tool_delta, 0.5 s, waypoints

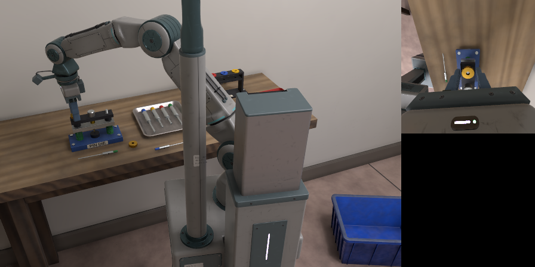R -424 688 1155, 1 100 0, -43 0 90, 37. Base. Camera 808, -1 56 83, 100 1 0

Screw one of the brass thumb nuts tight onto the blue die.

R500500500500501361499 B500500500
